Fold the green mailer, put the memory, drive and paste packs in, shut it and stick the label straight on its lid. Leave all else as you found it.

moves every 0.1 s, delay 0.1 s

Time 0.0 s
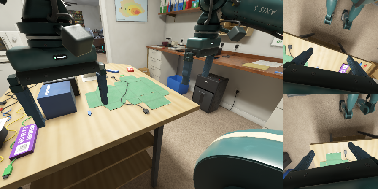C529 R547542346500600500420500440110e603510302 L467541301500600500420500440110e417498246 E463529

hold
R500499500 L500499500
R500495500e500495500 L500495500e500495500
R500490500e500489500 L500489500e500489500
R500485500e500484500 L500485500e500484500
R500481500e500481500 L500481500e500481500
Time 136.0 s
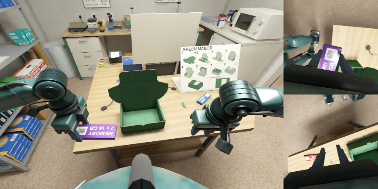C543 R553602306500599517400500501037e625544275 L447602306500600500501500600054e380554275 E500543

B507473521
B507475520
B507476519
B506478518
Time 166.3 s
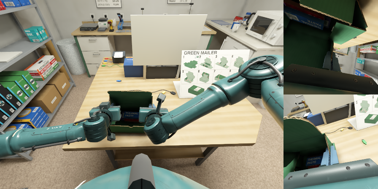C543 R513610345501548588600502498003e575544311 L465609347497548588400504495002e394579281 E500543

R504512499487501500500 L498514498487501501500
R503506503480502501500 L498508502480500500500
R503499509477503502500 L498501507477499500500
R503496512474503502500 L498497510474499500500
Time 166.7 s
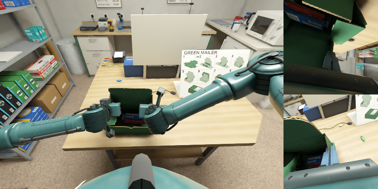C543 R513609346502566575600502496003e579539310 L465608348498566575400503494003e395575285 E500543

R503494514474501501500 L498496513474500500500e510479520
R503494515476499500500 L498495514475502501500
R504494515477495500500 L496496513477505501500
R504495513481493500500 L496497512480508501500
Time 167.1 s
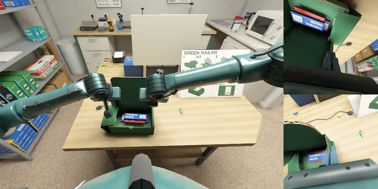C543 R513606351501587550600500498002e582534308 L465605353499586551400500497002e399569291 E500543

R503497508489495500500 L497499507488505501500
L498501501495501500500
hold
hold
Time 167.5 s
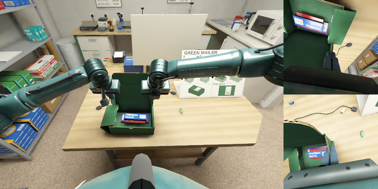C543 R514605354498593538600500505002e583533308 L464604355501592539400500503002e401566294 E500543

R501499501500501500524 L498501500498499500524
hold
L500501500499500500500
hold
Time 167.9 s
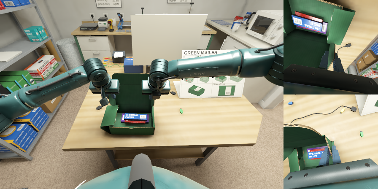C543 R514605354498593538600500504016e583533308 L464605355501593538400500502020e401566294 E500543

hold
hold
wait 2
R500497498 L500497498
R500486494 L500486494
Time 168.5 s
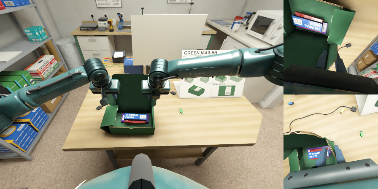C543 R514605353498593538600500504026e583533308 L464604355501593537400500503026e401566294 E500543

R500474489e503482496 L500474489
R501469487 L500469487
R501472483500500500508 L498471484500500499540
R501486472499501500500 L491483474498500497540
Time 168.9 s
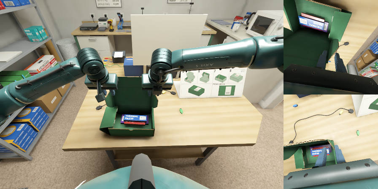C543 R514593348498593538600500504031e586525305 L464592349502593538400501503027e399561295 E500543

R502503463498503499500 L483498467496500493540
R501521466498503499500 L479517473492501484538e462506461
R500535475498503500500 L478531484489502476500
R499542482498502500500 L479537492487502473500
